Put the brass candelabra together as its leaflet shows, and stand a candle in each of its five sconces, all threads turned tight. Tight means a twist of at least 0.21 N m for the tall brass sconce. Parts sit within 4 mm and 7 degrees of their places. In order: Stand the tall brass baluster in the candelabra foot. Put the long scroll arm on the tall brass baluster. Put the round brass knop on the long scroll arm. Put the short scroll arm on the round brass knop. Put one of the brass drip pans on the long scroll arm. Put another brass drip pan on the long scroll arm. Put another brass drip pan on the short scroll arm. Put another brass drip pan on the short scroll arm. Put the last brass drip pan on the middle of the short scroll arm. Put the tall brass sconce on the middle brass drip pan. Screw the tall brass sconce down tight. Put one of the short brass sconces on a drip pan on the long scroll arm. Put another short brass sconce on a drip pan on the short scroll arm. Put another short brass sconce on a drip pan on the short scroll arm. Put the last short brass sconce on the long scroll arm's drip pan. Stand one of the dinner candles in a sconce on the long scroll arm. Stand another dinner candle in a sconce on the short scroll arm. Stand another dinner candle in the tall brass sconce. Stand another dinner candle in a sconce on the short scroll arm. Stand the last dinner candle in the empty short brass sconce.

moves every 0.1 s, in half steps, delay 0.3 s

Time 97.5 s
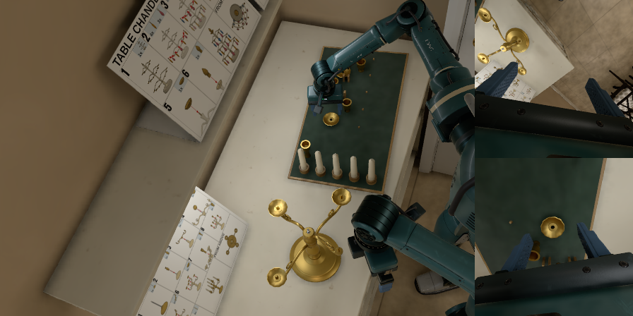C558 R495884510499600499400499506072e561794520 L512763339501600500522500403110e573728301

hold
hold
R500520498
R502540498
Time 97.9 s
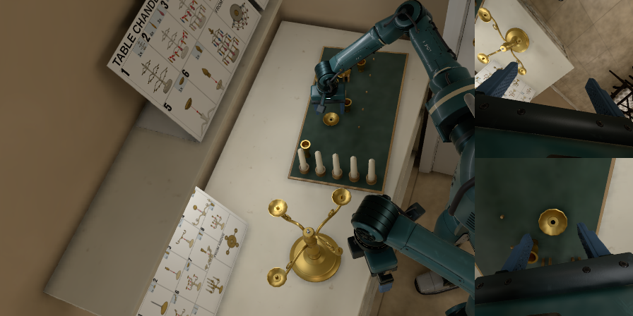C558 R497890514499600500400499508072e560794520 L512763339501600500522500403110e573728301

R502544498
R500538500
R500528500
R500520500
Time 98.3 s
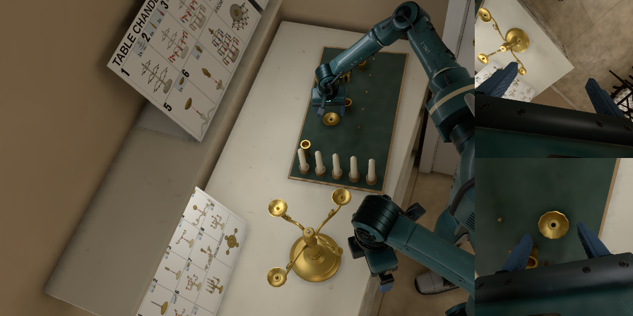C558 R497893514499600500400499508072e558795519 L512763339501600500522500403110e573728301

R502516500
R500512500
hold
hold
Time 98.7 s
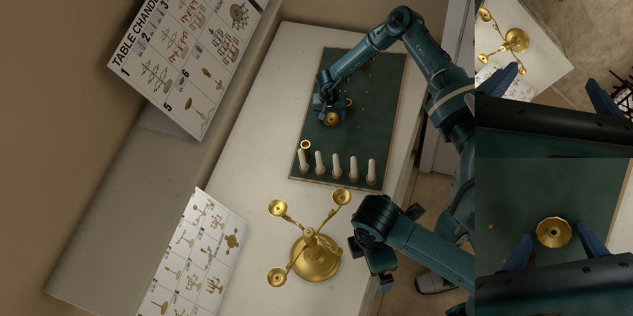C558 R497901514499600500400499508072e554797518 L512763339501600500522500403110e573728301

R500500500500502500460
R500500500500502500460
R500500500500500500460
R500500500500500500460
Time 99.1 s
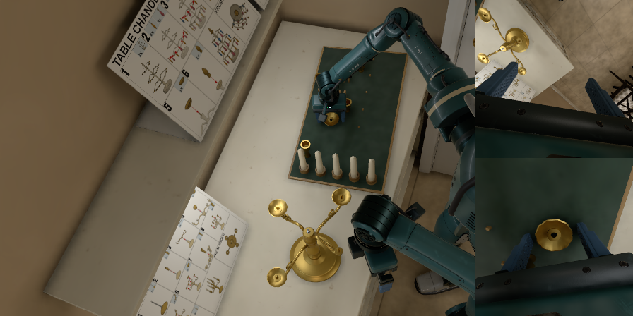C558 R497903514499600500400499508072e554797518 L512763339501600500522500403110e573728301

R500500500500500500490
R500500500500500500490
R500500500500500500490
hold
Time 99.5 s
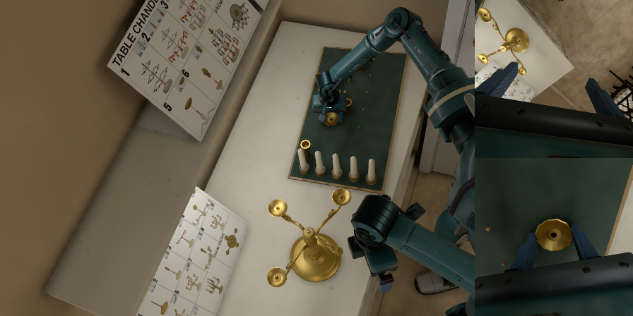C558 R497903514499600500400499508053e554797518 L512763339501600500522500403110e573728301

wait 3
R500476498
R499450494
R499424475500506500500
R498410452498512500500
R497408432498518500500
R496414417500522498500
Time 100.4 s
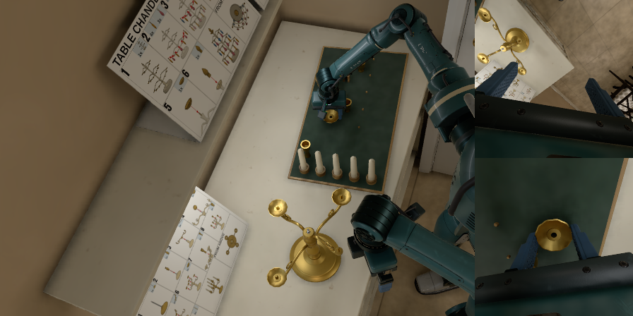C558 R497895513499600500400499509053e557796519 L512763339501600500522499403110e573728301

R496422407500524498500
R496428399500526500500
R497434395498526500500
R497440395498526500500
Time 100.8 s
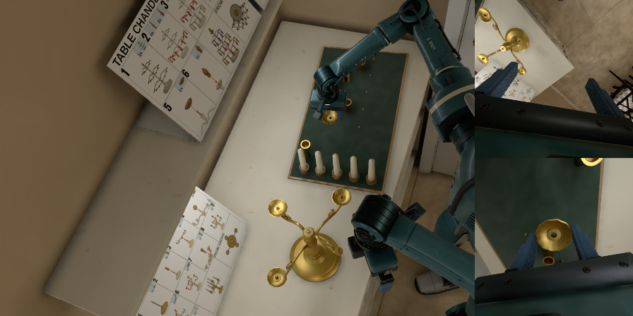C558 R497878499499600500402499521053e563793521 L512763339501600500522499403110e573728301

R495444392500528498500
R496444390500530498500
R496448388498528500500
R496450388498528500500e416498465
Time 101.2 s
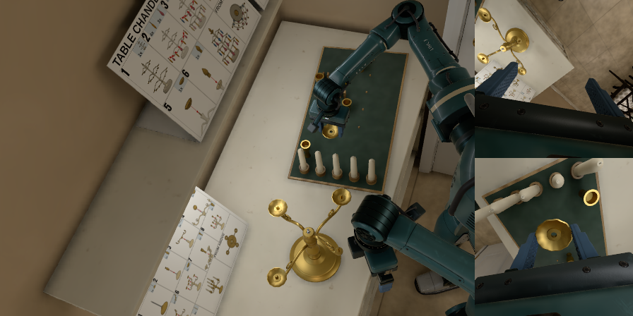C558 R496861474499600500410499543053e557793519 L512763339501600500522499403110e573728301

R496454388500530500500e410490453
R495454386500530500500
R495458384498530500500
R495460384498530500500
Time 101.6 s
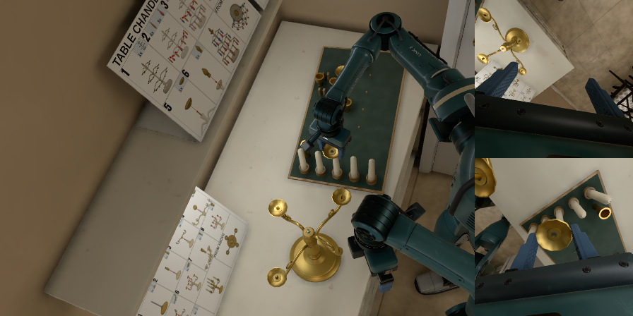C558 R495850449500600500421500561053e541795513 L512763339501600500522499403110e573728301

R497462385500530500500
R496464382500532500500e425478405
R496468382500532500500
R496470382500530502500
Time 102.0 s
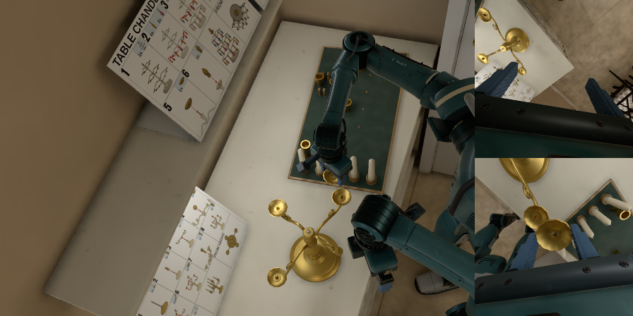C558 R495842427500600499435500576053e521793498 L512763339501600500522499403110e573728301

R496474380498530502500
R495480384498530500500
R497492397498526500500
R497502413500522502500
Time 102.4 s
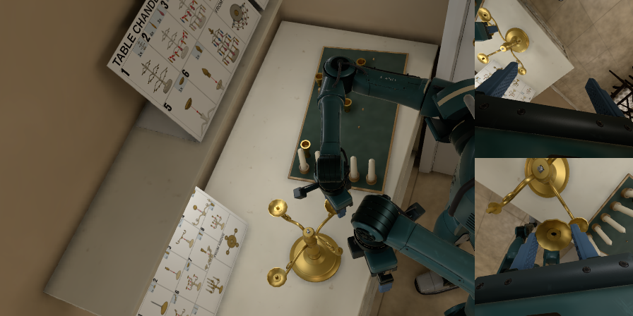C558 R494834401500600500454500589053e506788475 L512763339501600500522499403110e573729302

R497514442500516502500
R499520469498510500500
R498516489498504500500
R498506498
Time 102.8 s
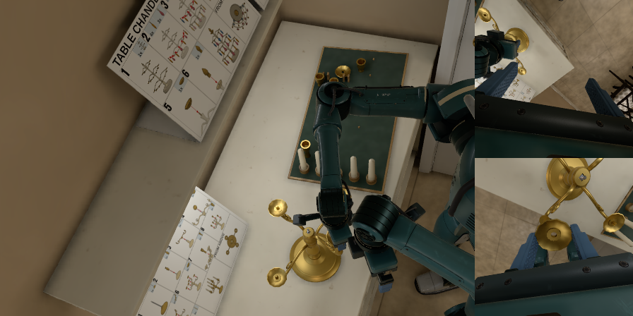C558 R494832376500600500474500597053e500786453 L512763339501600500522499403110e573729301

hold
hold
R500502500
R502504498
R503508497
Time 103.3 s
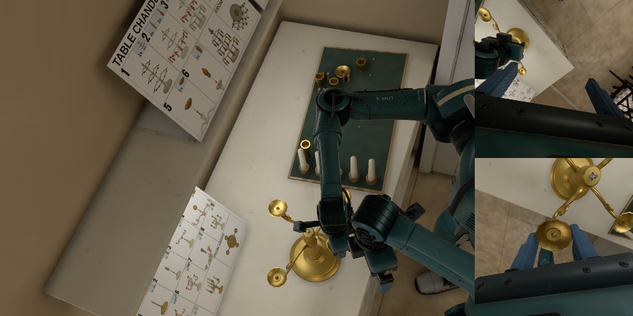C558 R494835373500600499477501597053e499787449 L512763339501600500522499403110e573729301

R500510498
R500510500
R500510500
R500512500
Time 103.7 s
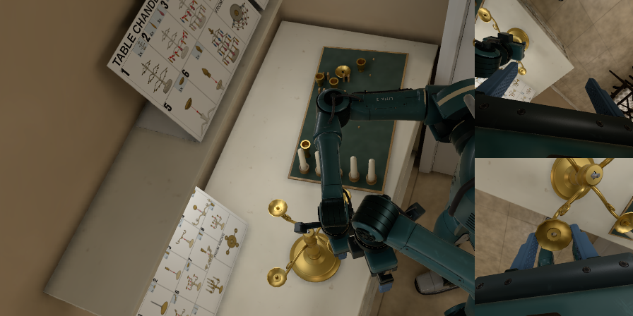C558 R494836373500600499477501597053e499788448 L512763339501600500522500403110e573729301

R500512500
R500512500
R500510500
R500510500
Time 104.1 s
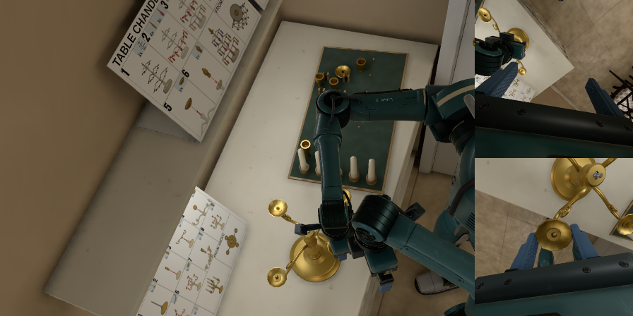C558 R494839373500600499477501597053e499789448 L512763339501600500522500403110e573729301

R500510500
R500510500
R502510500
R502510498
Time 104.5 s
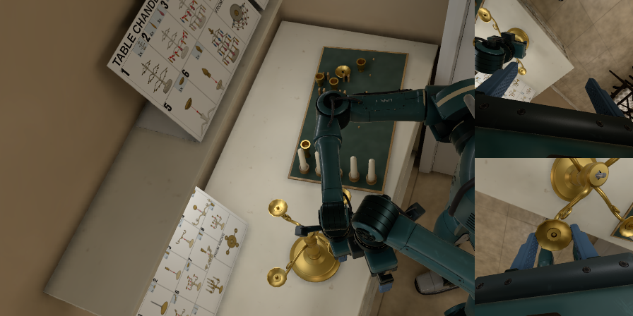C558 R494841373500600499477501597053e499790449 L512763339501600500522500403110e573729301

R502510498
R500510498
R500510500
R500508500
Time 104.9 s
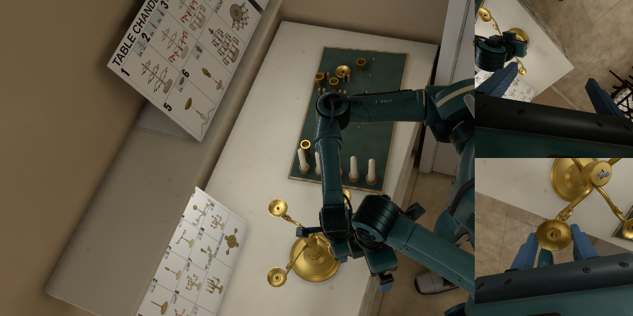C558 R494843373500600499477501597053e499791449 L512763339501600500522500403110e573729301

hold
hold
hold
R500500500502500502514
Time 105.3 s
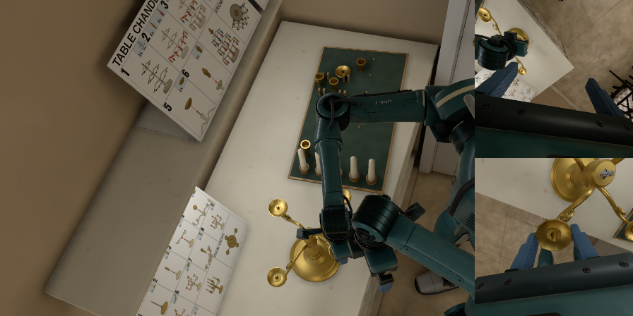C558 R494845373500600499477501597053e499792449 L512763339501600500522500403110e573729301

hold
R500500500500500500500
hold
R500488500
R500466500
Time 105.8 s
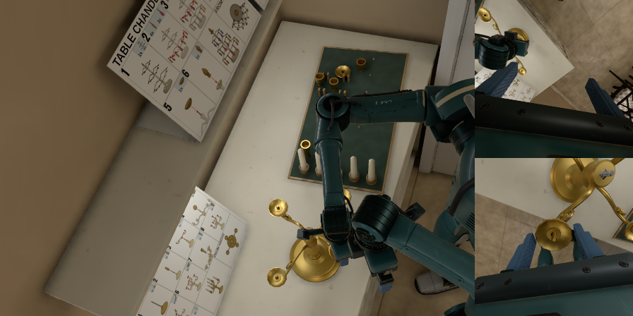C558 R495845373499600500477500597066e499792448 L512763339501600500522500403110e573729301

R501452513500498500500
R504454536500494498500
R507468567501490496505
R511488599501484496500
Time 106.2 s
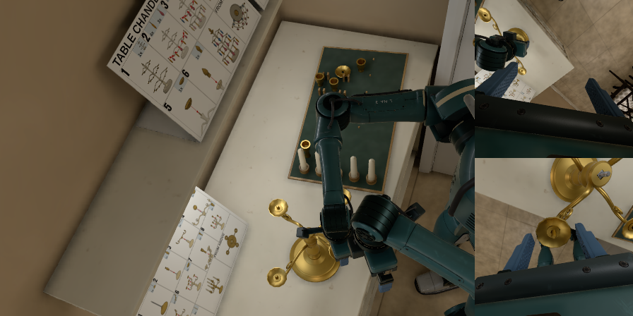C558 R494842373499600499477500597067e499790448 L512763339501600500522499403110e573729301

R511502615501480496500
R512514622503480495500e537510611
R513522624503480495500e549510611
R514526622503480495500e558512607
